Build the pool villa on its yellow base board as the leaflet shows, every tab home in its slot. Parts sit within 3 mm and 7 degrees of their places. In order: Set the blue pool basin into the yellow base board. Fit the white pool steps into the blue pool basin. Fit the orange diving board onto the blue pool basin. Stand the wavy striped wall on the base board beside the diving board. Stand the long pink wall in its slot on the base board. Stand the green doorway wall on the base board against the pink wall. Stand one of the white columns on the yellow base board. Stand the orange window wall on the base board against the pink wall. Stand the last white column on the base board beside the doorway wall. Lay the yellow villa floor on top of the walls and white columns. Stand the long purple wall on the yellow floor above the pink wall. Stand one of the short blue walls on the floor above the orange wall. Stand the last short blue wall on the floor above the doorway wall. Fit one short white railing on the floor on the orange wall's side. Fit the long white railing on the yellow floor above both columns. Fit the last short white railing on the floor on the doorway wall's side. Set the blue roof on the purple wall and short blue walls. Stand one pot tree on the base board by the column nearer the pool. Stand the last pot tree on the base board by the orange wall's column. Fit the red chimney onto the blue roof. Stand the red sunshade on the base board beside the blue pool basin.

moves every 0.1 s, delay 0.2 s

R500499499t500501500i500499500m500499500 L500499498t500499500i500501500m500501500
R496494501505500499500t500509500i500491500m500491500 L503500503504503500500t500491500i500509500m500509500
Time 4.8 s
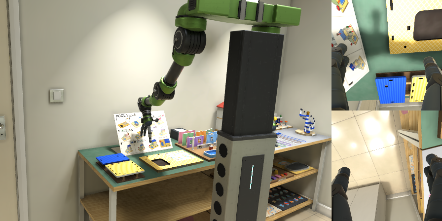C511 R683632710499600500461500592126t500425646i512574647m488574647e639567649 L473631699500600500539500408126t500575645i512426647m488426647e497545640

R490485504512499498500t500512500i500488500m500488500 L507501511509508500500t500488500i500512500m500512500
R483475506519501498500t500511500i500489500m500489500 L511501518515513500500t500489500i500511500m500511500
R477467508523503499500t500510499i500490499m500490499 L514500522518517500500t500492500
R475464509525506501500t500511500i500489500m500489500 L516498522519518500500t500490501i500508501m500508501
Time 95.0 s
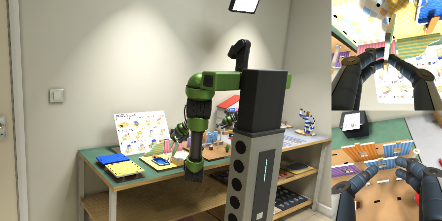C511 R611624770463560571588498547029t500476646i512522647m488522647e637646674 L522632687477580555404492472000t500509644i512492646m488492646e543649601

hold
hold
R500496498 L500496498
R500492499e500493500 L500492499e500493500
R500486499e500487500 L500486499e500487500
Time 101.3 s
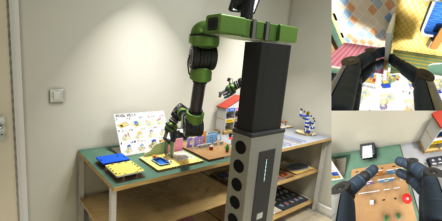C511 R611564770463560571588498547029t500476646i512522647m488522647e637586674 L512638701498596528415513449000t500509644i512493646m488492646e538587608

L500505499
L500506499
L500506499
L500506499
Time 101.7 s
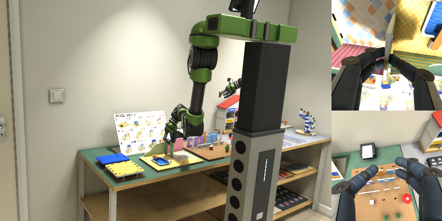C511 R611564770463560571588498547029t500476646i512522647m488522647e637586674 L512639701498596528415513449000t500509644i512493646m488492646e538587608

L500507499
L500508500
L500507500
hold
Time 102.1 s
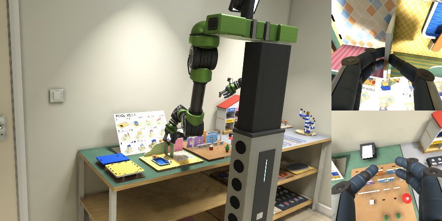C511 R611564770463560571588498547029t500476646i512522647m488522647e637586674 L512640701498596528415513449000t500509644i512493646m488493646e538587608

hold
hold
R501513505495503497500 L499501499
R502528512490507494500 L499499499t500485493i500514493m500515493
R503542518485510491500 Lt500495498i500505498m500505498
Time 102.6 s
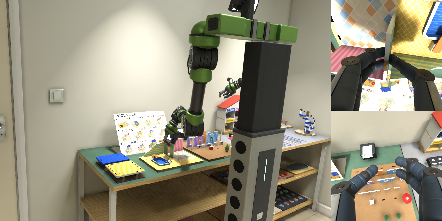C511 R611564770463560571588498547029t500476646i512522647m488522647e637586674 L512641701498596528415513449000t500509644i512493646m488493646e538587609

R504550521482512489500 Lt500501500i500499500m500499500
R504553522481512488500 Lt500502500i500498500m500498500
R505554522480512489500 Lt500503500i500497500m500497500
R505554523479513489500 Lt500504500i500496500m500496500
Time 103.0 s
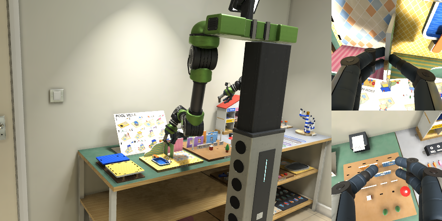C511 R612576776475573563592497539029t500476646i512522647m488522647e636585676 L512641701498596528415513449003t500511644i512491646m488491646e538587609

R506555523479513490500 Lt500506500i500494500m500494500
R505555523479513491500 L500499498t500504501i500494500
R505555523478512491500 L500497498m500496500
R505556523478512492500 L500486498
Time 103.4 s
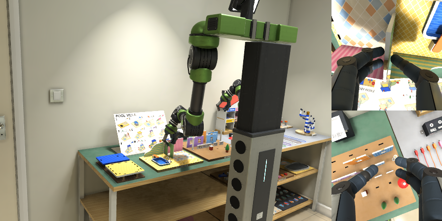C511 R614594783491588547596495527029t500476646i512522647m488522647e634583683 L512641701498596528415513449013t500516644i512486646m488486646e538587609

R506555524478512492500 L499473498
R506556523478512493500 L495456496501497500500
R506555524478512494500 L489445492502494501500
R505553520480511496500 L477445484503490501500
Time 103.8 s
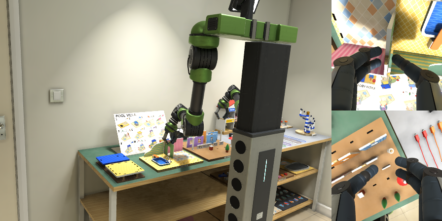C511 R617612790502597525598493516029t500476646i512522647m488522647e633577693 L512637701498596528415513449017t500518645i512483646m488484646e538587608

R504548516484509497500 L465452475503487501500
R503534509489506498500 L453466467503485501500
L446478462503483502500
L441488459503482502500
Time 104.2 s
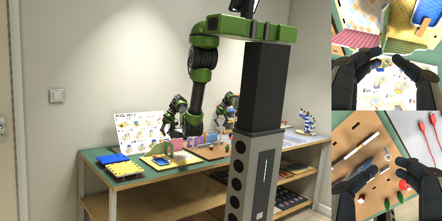C511 R619628797508600504599492506029t500476646i512522647m488522647e632567707 L505621697494595530420514441017t500518645i512483646m488483646e537587608

R500501498 L438493457502481502500t500504500i500497500m500497500
L437496458502481502500
L437497458502481502500t500503500
L438498458503481502500
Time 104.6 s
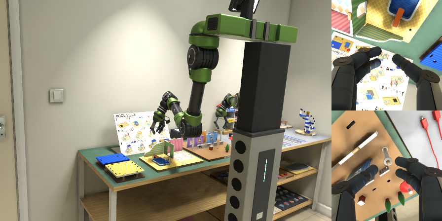C511 R619631797508600500600492505029t500476646i512522647m488522647e632563712 L486617686487594531432515428020t500519645i512482646m488482646e534588604

L438498458503481503500
L437498458502481503500
L437498458502481503500
L437498458502481503500
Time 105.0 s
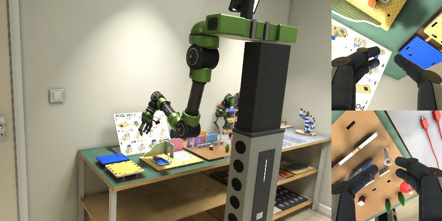C511 R619631798508600500600492505029t500476646i512522647m488522647e632563712 L467616674479593531448516416023t500521645i512480646m488481646e531588602

L438498458502482503500
L442498461502483504500
L449498465501485503500
L464498475501489503500
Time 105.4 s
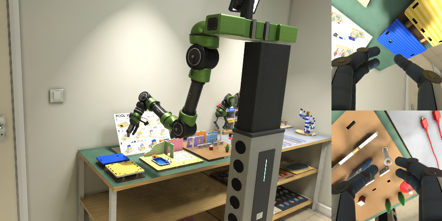C511 R619631797508600500600492505029t500476646i512522647m488522647e632563712 L447616663471592528464517408024t500521645i512480646m488481646e526587602

hold
L492499493500497501500
L498499497
hold
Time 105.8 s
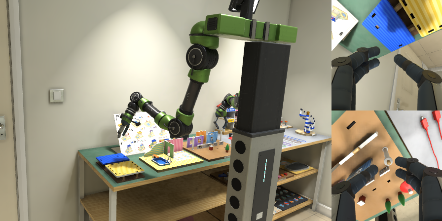C511 R619631797509600500600491505029t500476646i512522647m488522647e632563712 L436616656466591526475517405024t500521645i512480646m488481646e521586603

hold
R501506499
R502512499
R502517499
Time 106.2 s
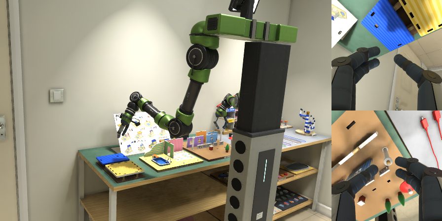C511 R619631797508600500600492505029t500476646i512522647m488522647e632563712 L435616656466591525475517405024t500521645i512480646m488481646e521586603

R502517499t500505500i500496500m500496500
R501512498i500495500m500495500
R500508498t500506500i500495500m500495500
Rt500506500i500495500m500495500
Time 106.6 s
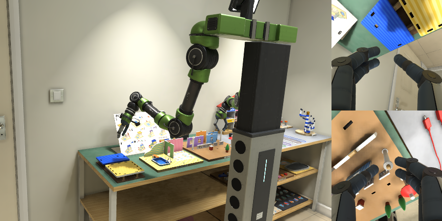C511 R620636798509600500600491505025t500478646i512521647m488521647e633562713 L435616656466591525475517405024t500521645i512480646m488481646e521586603

R500502499t500506500i500495500m500495500
R500501499t500506500i500495500m500495500
Ri500495500m500495500
Rt500502499i500499499m500499499
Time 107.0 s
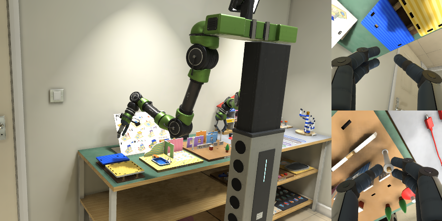C511 R620638798508600500600492505012t500486646i512515647m488515647e633562713 L435616656466591525475517405024t500521645i512480646m488481646e521586603

R500498498t500505497i500496498m500496498
R500496498t500509496i500494497m500494497
R500493498t500509496i500493497m500493497
R500490499
R500487499
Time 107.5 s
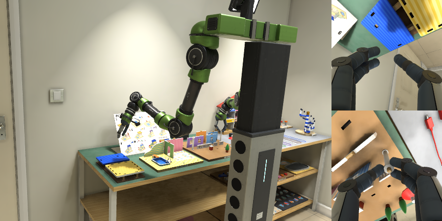C511 R620638798508600500600492505009t500488645i512513646m488513646e633562713 L435616656466591525475517405024t500521645i512480646m488481646e521586603

R500486499
R500485498
R500489498
hold
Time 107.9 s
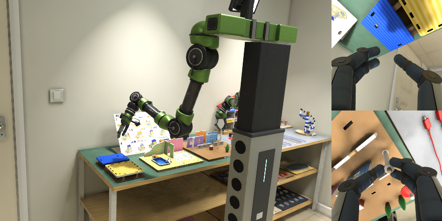C511 R620635798508600500600491505008t500488645i512513646m488513646e633562713 L435616656466591525475517405024t500521645i512480646m488481646e521586603

hold
hold
hold
hold
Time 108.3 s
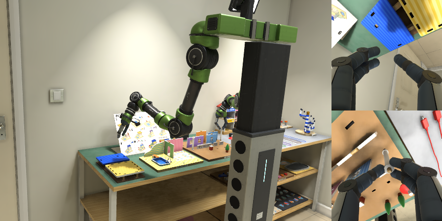C511 R620632798509600500600491505008t500488645i512513646m488513646e633563712 L435616656466591525475517405024t500521645i512480646m488481646e521586603

R498485493 L505500503502494499500
R496472485 L511500507504488499500
R490467469 L517500510509483500500
R485470453 L520500511514482502500
R480481439 L520500510517482503500
R477489431 L518500510519483502500
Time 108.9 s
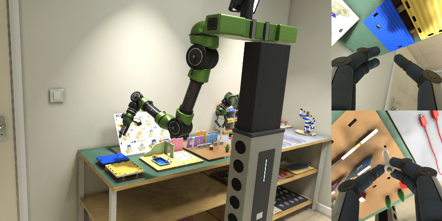C511 R618627795508600501600492505008t500488645i512513646m488513646e632567708 L438616658464590525484520403024t500521645i512480646m488481646e521586604

R475497427 L516500509520483501500
R474501425 L514500508521483499500
R474503425 L513501507520483497500
R474503426 L512501507520483496500
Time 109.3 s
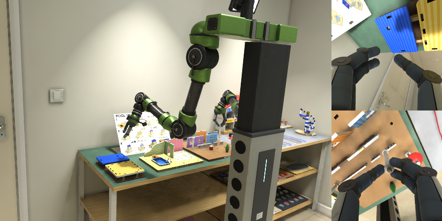C511 R611622776509600501600491505008t500488645i512513646m488513646e630578691 L443616661457584534501538407024t500521645i512480646m488481646e526588600

R471503428500500500500 L512500506519483494500
R467503430 L512500506519482493500
R462503432 L511500506518482492500
R457503435 L511500506518482491500
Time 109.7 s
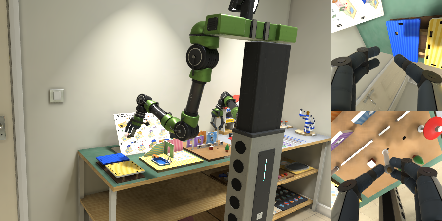C511 R602623754509600501599491505008t500488645i512513646m488513646e629586672 L447616664453578542519556419024t500521645i512480646m488481646e529589597

R453503439 L510500506517482490500
R449504443 L510500506516482489500
R447504445 L510500505515482488500
R445504446 L510499505515482488500
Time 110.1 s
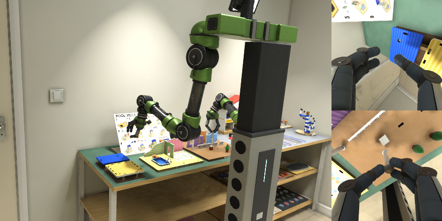C511 R589624735509600501599491505008t500488645i512513646m488513646e629589657 L450616666452574547539566436024t500521645i512480646m488481646e531589594

R444503447 L510499506514482487500
R444504447 L510499506514482486500
R445507448 L510499506513482485500
R448512451 L510499506512483484500
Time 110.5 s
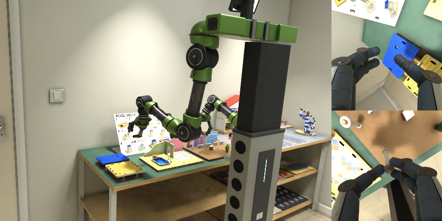C511 R571626720510600501599490505008t500488645i512513646m488513646e630590650 L453616667452573549558568456024t500521645i512480646m488481646e532589593

R459520461 L511499507511483484500
R472525473500500501500 L511499508510483483500
R485521485 L512499508508483482500
R494514493 L513499509507483481500
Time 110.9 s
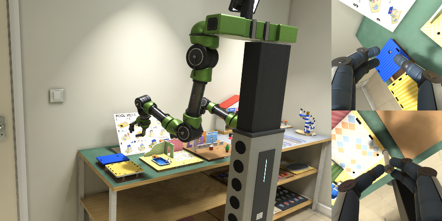C511 R555629706510600501599490505008t500488645i512513646m488513646e629590649 L456616669455574549575561476024t500521645i512480646m488481646e531589593

R498506497 L514499509505483481500
L515499510504482481500
L517499512502482481500
L518498513501482482500
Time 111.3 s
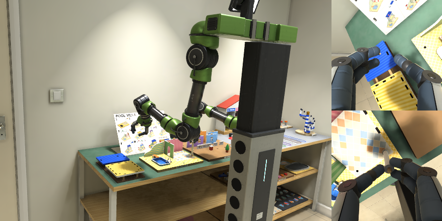C511 R550634702509600501599491505008t500488645i512513646m488513646e629590649 L460616672461579547588546495024t500521645i512480646m488481646e530589594

L519499514501481485500
L519499513502481490500
L514499509502485494500
hold
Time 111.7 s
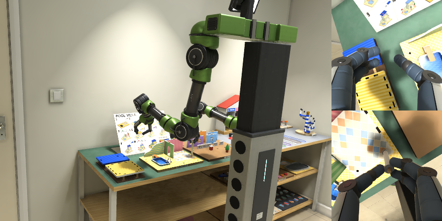C511 R550634702509600501599491505008t500488645i512513646m488513646e629590649 L465616676468585541595529514024t500521645i512480646m488481646e528589596

L504499501
hold
hold
hold
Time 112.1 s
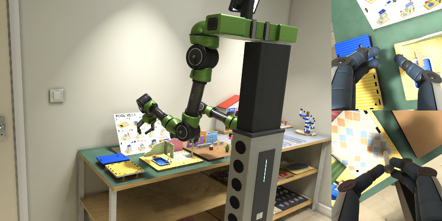C511 R550634702509600501599491505008t500488645i512513646m488513646e630590649 L468616678467587538594524526024t500521645i512480646m488481646e530589595

hold
hold
R502499500 L502499500
hold
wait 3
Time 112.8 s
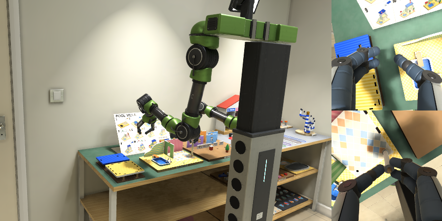C511 R550634702509600501599491505008t500488645i512513646m488513646e630590649 L469616678467587538594524526024t500521645i512480646m488481646e530589595

R501501499
R501503499
R501505499
R501506500
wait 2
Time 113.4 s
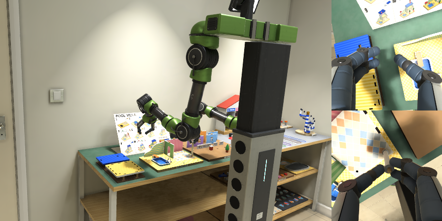C511 R550635702509600501599491505008t500488645i512513646m488513646e630590649 L469616678467587538594524526024t500521645i512480646m488481646e530589595

R501501499
hold
Rt500507498i500493498m500493498
hold
Rt500509497i500491497m500491497
R501501500t500512495i500489496m500489496
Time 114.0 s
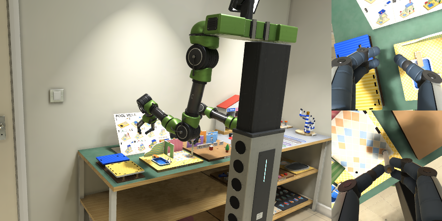C511 R550636702509600501599491505008t500488645i512513646m488513646e630590648 L469616678467587538594524526024t500521645i512480646m488481646e530589595

R501503500
R501505500t500513494
R501506499
R502506499
R502506499
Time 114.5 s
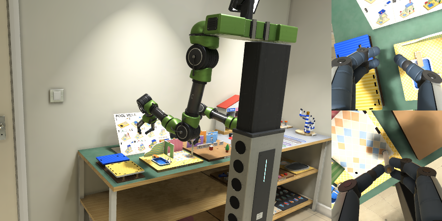C511 R550637702509600501599491505007t500489645i512512646m488512646e630590648 L469616678467587538594524526024t500521645i512480646m488481646e530589595

hold
hold
hold
R501501500
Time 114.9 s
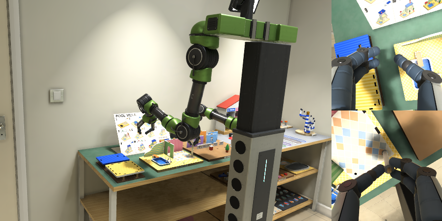C511 R551639702509600501599491505007t500489645i512512646m488512646e630590648 L469616678467587538594524526024t500521645i512480646m488481646e530589595

R500500500t500509497i500491497m500491497
Rt500503499i500497499m500497499
Rt500499500i500501500m500501500
Rt500498500i500502500m500502500
Rt500497500i500503500m500503500
R501500499501500500500t500496500i500504500m500504500
Rt500492500i500507500m500508500
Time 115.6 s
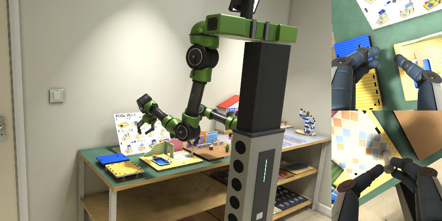C511 R550639702509600501599491505011t500486645i512515646m488515646e630590648 L469616678467587538594524526024t500521645i512480646m488481646e530589595

Rm500506500
Rm500503500
Rm500501500
R501498500t500499500
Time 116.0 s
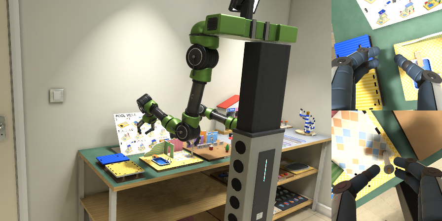C511 R550639702509600502599491505025t500479645i512521646m488521646e630590648 L469616678467587538594524526024t500521645i512480646m488481646e530589595

R501489500
R502480503500501500500
R505478515500506500500
R510483531500512500500
R515489548500517500500
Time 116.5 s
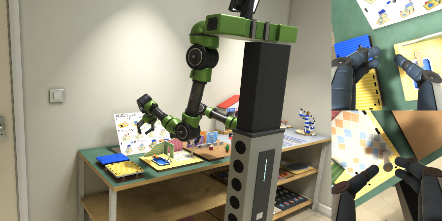C511 R551635703509600502599491504027t500478645i512522646m488521646e630590648 L469616678467587538594524526024t500521645i512480646m488481646e530589595

R518492561500521499500t500504500i500496500m500496500
R520493567500524499500t500502500i500498500m500498500
R521493570500525499500t500507498i500495499m500495499
R522493571500525499500t500501500i500499500m500499500
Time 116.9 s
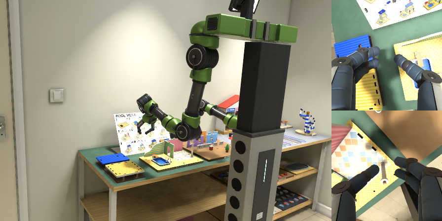C511 R555632716509600500599491487024t500479645i512520646m488520646e627590652 L469616678467587538594524526024t500521645i512480646m488481646e530589595

R522493571500525499500t500506499i500495499m500495499
R522493571500525499500t500499501i500499500m500499500
R522493571500525500500t500503499i500497499m500497499
R522492571501525500500t500498501i500501501m500501501
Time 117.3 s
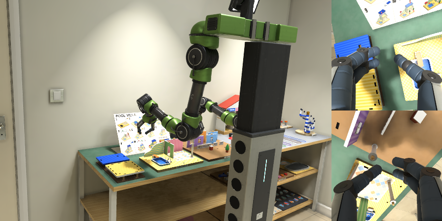C511 R562630738510599496592489462016t500484644i512517646m488516646e622588661 L469616678467587538594524526024t500521645i512480646m488481646e530589595

R522492570501525499500
R522492570501525499500i500501501
R522493570500525499500
R522497569500525500500
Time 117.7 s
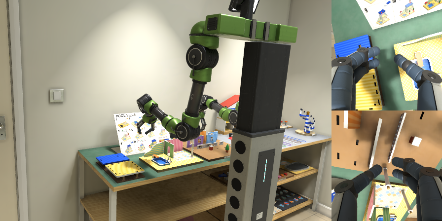C511 R570628759509599493579489439017t500483645i512517647m488517647e618584674 L469616678467587538594524526024t500521645i512480646m488481646e530589595

R520501565500523500500
R516510552501518500500
R512517537501513500500
R507517520
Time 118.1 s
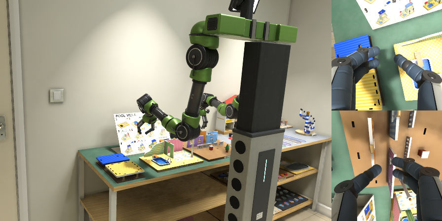C511 R577628780507599490560488421018t500482645i512517647m488517647e615578689 L469616678467587538594524526024t500521645i512480646m488481646e530589595

hold
hold
hold
hold
